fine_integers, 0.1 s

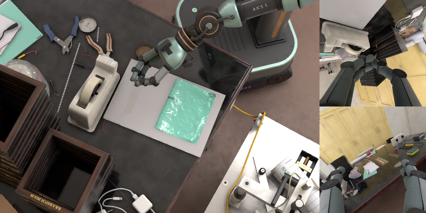R 510 -254 283, 90 43 -7, 37 -83 -41, 126, tips 0 -75 146, 12 74 147, -12 74 147. L 485 413 178, 84 26 -48, -9 93 36, 0, tips 0 6 145, 12 -4 146, -12 -5 146. Camera 559 935 1453, -8 -32 -94, -97 25 0
50963,-25366,28256,-19546,-170,-16482,12610,0,-7487,14559,1152,7361,14675,-1151,7361,14675,48516,41260,17768,1180,20967,4411,0,0,567,14455,1151,-432,14566,-1151,-505,14551

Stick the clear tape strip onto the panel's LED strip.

50966,-25369,28251,-19541,-168,-16491,12610,0,-7487,14559,1152,7360,14675,-1151,7360,14675,47407,43676,17232,-408,21370,3253,0,0,-1327,13357,1152,1057,13778,-1152,991,13756
